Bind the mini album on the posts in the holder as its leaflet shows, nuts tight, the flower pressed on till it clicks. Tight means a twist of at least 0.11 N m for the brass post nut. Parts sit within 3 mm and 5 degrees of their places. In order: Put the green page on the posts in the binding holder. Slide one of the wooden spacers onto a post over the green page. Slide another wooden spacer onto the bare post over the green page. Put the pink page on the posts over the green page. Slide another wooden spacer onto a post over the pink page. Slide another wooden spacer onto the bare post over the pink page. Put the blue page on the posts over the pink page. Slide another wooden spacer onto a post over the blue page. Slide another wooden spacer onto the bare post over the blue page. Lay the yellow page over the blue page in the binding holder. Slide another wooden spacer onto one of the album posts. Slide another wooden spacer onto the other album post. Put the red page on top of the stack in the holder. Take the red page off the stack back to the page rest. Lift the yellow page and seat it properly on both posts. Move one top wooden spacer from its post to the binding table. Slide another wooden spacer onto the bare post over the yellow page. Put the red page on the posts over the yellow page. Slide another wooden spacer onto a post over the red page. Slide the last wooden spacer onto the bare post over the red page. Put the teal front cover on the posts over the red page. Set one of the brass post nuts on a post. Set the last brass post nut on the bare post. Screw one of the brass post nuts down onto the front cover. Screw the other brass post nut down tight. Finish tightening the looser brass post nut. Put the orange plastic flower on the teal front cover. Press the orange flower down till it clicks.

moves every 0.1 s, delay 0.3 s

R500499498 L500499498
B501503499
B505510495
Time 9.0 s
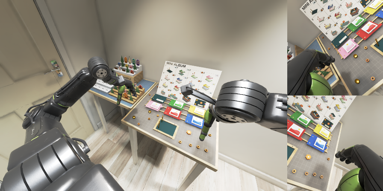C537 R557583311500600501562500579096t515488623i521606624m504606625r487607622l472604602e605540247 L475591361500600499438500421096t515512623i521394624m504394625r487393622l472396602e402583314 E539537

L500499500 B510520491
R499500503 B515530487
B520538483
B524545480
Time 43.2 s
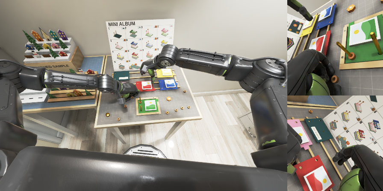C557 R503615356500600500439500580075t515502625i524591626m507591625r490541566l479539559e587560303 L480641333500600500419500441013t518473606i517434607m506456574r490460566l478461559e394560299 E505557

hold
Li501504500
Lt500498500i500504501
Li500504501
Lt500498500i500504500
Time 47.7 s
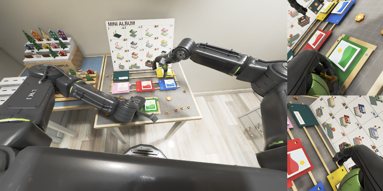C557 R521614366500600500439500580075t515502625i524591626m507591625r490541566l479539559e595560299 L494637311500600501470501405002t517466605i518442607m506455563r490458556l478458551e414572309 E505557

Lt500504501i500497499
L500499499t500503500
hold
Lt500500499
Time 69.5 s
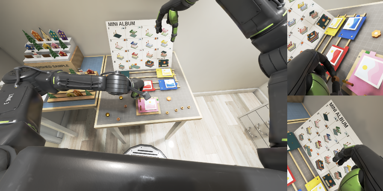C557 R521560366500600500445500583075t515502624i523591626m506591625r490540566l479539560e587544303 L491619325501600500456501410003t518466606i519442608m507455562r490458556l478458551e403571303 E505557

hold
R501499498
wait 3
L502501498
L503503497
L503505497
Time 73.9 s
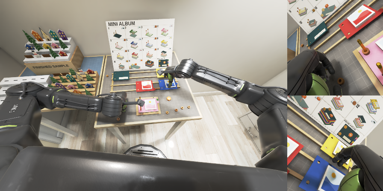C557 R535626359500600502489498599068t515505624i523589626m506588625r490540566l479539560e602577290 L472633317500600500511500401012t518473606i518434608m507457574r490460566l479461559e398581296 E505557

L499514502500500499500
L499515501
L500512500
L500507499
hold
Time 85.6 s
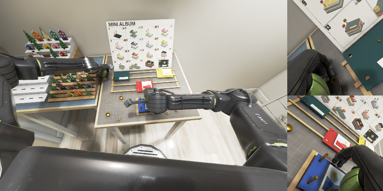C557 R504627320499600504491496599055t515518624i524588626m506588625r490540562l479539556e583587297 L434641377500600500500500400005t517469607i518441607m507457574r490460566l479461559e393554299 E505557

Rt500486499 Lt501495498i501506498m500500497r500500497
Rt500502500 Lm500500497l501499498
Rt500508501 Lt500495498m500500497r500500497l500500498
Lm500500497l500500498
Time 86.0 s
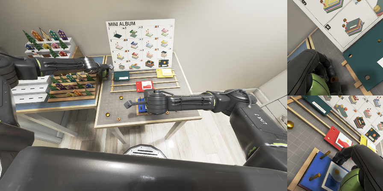C557 R504629319500600503490497599082t516495624i524591626m506592625r490540566l479539559e583587296 L434641377500600500500500400003t518467605i519441607m507457570r490460563l479461557e393554299 E505557

R501497499 L501498499m500500497r500499497l500500498
R501490499 L501494499
R501482500t499501500 L502489498m500499498r500499498l500499498
R502473504500499500500e502484508 L507483493
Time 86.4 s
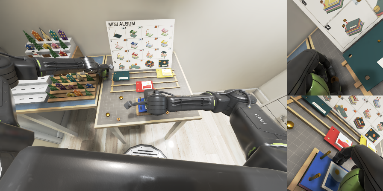C557 R504629319500600504490496599076t516501625i524591626m506592625r490540566l479539559e583588296 L434641377500600500500500400003t518467606i518441607m507457566r490460560l479461554e393554299 E505557

R506469509500496500500e502488505 L514480487500502500500e497488497
R513473523499490500500e520477500 L526482477500506500500m500499498r500499499l500499499e497489497
R519481536498485500500e531471495 L536485468500508500500e497493497
R521484543498483500500 L540487464500509500500e499495499
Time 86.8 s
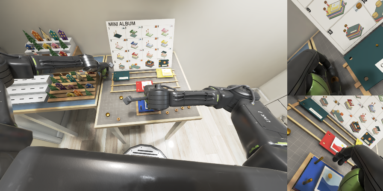C557 R504620321500600504488496599075t515502625i524591626m506592625r490540566l479539559e583584298 L436635375500600500500500400003t518467606i518441608m507456564r490459557l478459552e392552297 E505557

R521487544498482500500 L541489463500509500500r499499499e503496502
R521485544499482501500 L540488464500509500500
R520486540499483501500 L540488463499509500500
R515488530500488501500 L540486464499509500500
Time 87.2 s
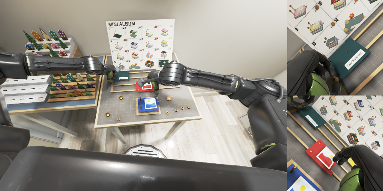C557 R511612337501600501466499594075t515502625i524591626m506592625r490540566l479539559e593574297 L451630362500600501487501401004t518467606i518441608m507455562r490458556l478459551e390549296 E505557

R510493519500492501500 L540488464500509500500e515493512
R505496509 L540488464500509500500
L540488464500509500500
L538489465499510500500
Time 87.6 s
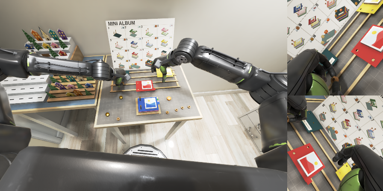C557 R518606351500600499448501585075t515502625i524591626m506592625r490540566l479539559e598568296 L466624348500600500476500403004t518467606i518441608m507455562r490457556l478459551e393546298 E505557

L535490467499510500500
L526494475500507500500e520497511
L517499484e517498509
R500499499 L508501492
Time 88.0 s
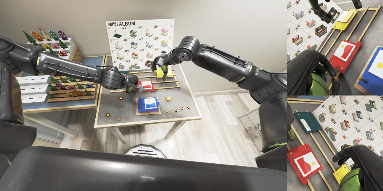C557 R519606354500600499445500583075t515502625i524591626m506592625r490540566l479539559e598568296 L484620333500600500462500408004t518467606i518441608m507455562r490457556l478459551e402545305 E505557

hold
hold
hold
hold
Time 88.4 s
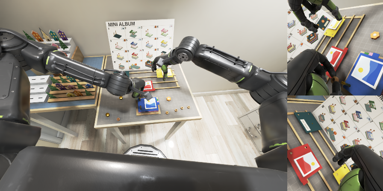C557 R519606354500600500445500583075t515502625i524591626m506592625r490540566l479539559e598568296 L492619325500600500456500410004t518467606i518441608m507455562r490457556l478459551e409545309 E505557

hold
hold
R499499499
hold
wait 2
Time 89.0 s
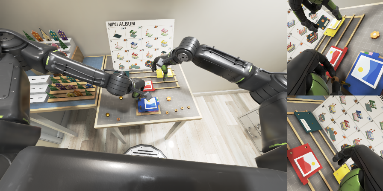C557 R519606354500600500445500584075t515502625i524591626m506592625r490540566l479539559e598568296 L492620325500600500456500410004t518467606i518441608m507455562r490457556l478459551e409545309 E505557

L500504498
L501509497
L501509498
L501507499
L501506499
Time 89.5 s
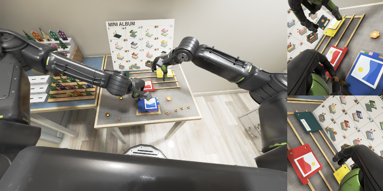C557 R519606354500600500445500584075t515502625i524591626m506592625r490540566l479539559e598568296 L492620325500600500456500410004t518467606i518441608m507455562r490457556l478459551e409545309 E505557

L500505499
L500504499
L500504499
L500507499
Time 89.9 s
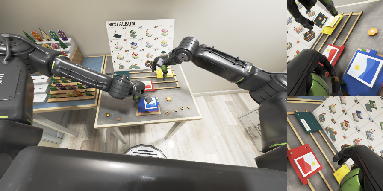C557 R519606354500600500445500584075t515502625i524591626m506592625r490540566l479539559e598568296 L493624325500600500456500410004t518467606i518441608m507455562r490457556l478459551e410548310 E505557

L500510499
L499514499
L499517499
R500499499 L500513499i501506498
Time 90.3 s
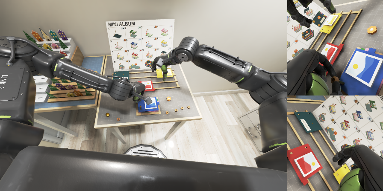C557 R519606354500600500445500584075t515502625i524591626m506592625r490540566l479539559e598568296 L493627325500600500456500410004t518467606i518441608m507455562r490457556l478459551e410551310 E505557

L500507499t500496499i501504499e501503501
Lt500499500i500501500e502501501
L500501499t500501500i500499500
Lt500503500i500497500
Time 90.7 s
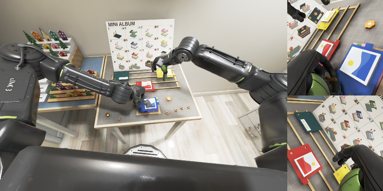C557 R519606354500600500445500584075t515502625i524591626m506592625r490540566l479539559e598568296 L493633325500600500456500410002t518466605i519443607m507454561r490457556l478459551e410555310 E505557

Lt500504501i500496499
hold
Lt499501499
hold
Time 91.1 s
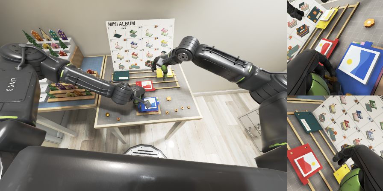C557 R519606354500600500445500584075t515502625i524591626m506592625r490540566l479539559e598568296 L493634325500600500456500410005t518467606i519441608m507455562r490457556l478459551e411555310 E505557

L500498499t500499499
L500492499
L501484499t500502500i499497500m500500502r500501502l500500501
L504475500500499500500t500503501i499496501m500502507r500501504
L509471500500497500500m500502508l501502505e508481503
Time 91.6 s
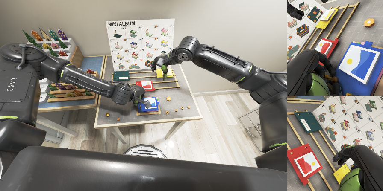C557 R519606354500600500445500584075t515502625i524591626m506592625r490540566l479539559e598568296 L492634325500600500456500410008t518470605i518438607m507455562r490457556l478459551e411555310 E505557

L525484502500494500500m500501508r500501506l501501503e529490512
L541500501500491500500m499500505l501502504e549505517
L547507494500490500500r500501505l501502503e558513516
L544509484500490500500m500500502r500500502e558517510
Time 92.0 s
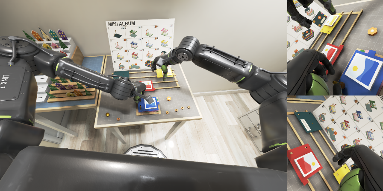C557 R519606354500600500445500584075t515502625i524591626m506592625r490540566l479539559e598567296 L495624325500600500458500409012t518472606i518434608m507457568r490459559l478459553e412549311 E505557

L541504476501490500500r500500502l500500502e555514506
L537507468500491500500e554516501
L534507467500492500500
L529510471500493500500l500499501e541526493
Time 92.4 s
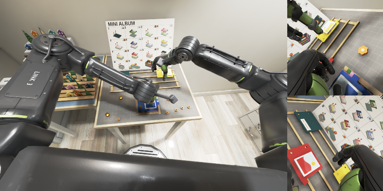C557 R519606354500600500445500584075t515502625i524591626m506592625r490540566l479539559e598567295 L513626323500600500472500404012t518472606i518434608m506457573r490460565l479462558e435553317 E505557

L518513480e522530493
L507513491e506528494
L500507497
hold
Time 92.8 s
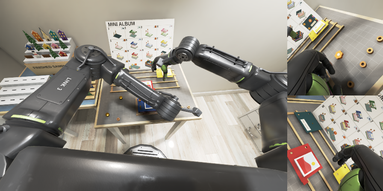C557 R519606354500600500445500584075t515502625i524591626m506592625r490540566l479539559e598568296 L528630310500600500484500401012t518472606i518434608m506457574r490460566l478461559e457562317 E505557

L499499499
hold
L500500500
L498503501e497507499
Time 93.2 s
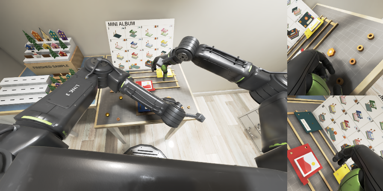C557 R519606354500600500445500584075t515502625i524591626m506592625r490540566l479539559e598568296 L530634308500600500485500401012t518472606i518434608m506457574r490460566l478461560e458569315 E505557

L497507501e495512498
L497511501e495514497
R499499500t500503500i500497500m500497500 L498512501e496513497
R502502504500502499500t500504500i500499500m500498500r500500499 L498510500e497511497
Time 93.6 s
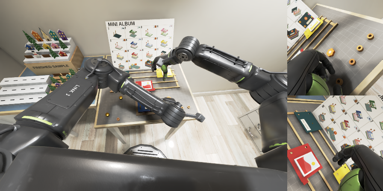C557 R519606354500600500445500584075t515502625i524591626m506592625r490540566l479539559e598568296 L530634308500600500484500401012t518472606i518434608m506457574r490460566l478461560e458570315 E505557

R505505510500505500500t500503500i500498500m500497500r500501500 L499507500t500495500i501505500e499507498
R508510520501510500500t500503500m500498500 L499504500e500503499
R512514529501514500500t500499500i500501500m500499500 Li500505500
R514516533501516500500t500504500i500499500m500498500r500500499 Li500505500
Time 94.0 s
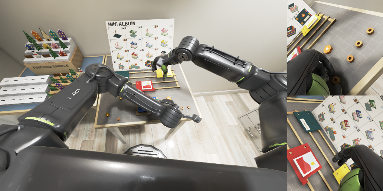C557 R519606354500600500445500584072t515503625i524590626m506590625r490540566l479539559e597568296 L530639309500600500485500401012t518472606i518434608m506457574r490460566l478461560e456576314 E505557

R516516534502517500500t500499500m500501500r500499500
R515516534502517500500m500501500 Lt500501500i500500501
R515517533502517499500m500501500e483504508 L499499498t500500499i500501499m500500499r500500499l501500499
R512516528502515499500 L499496498t500497498i500503498m500500497r500500497l501500497
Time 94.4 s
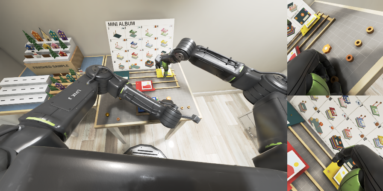C557 R524613367500600500463500593068t515506625i524589626m506588625r490541566l479539559e594570297 L530640309500600500485500401004t518467606i518440607m506457574r490460566l478461560e456577313 E505557

R509514521502512500500 L498491499t500495497i501505497
R505515512 L495485503500499500500t500497499i500503499m500500497r500500497l501500497
R502513506501502500500 L492482507500497500500t500498500m500500497r500500497
R500508502 L484483516500491500500m500500497l500500498
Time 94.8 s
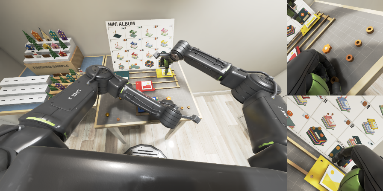C557 R531621381500600502487498599068t515505625i524588626m506589625r490540566l479539559e587573300 L530640309500600500485500401004t518468606i518441607m507457573r490460565l479461559e456576313 E505557

L476486523500485500500i500504499m500500497r500500497l500500498
L472487520500483500500i500503499m500500497r500499498l500499498e481493504
L472486512500483500500m500499498e484493503
L474485502501483500500r500498499e490497501
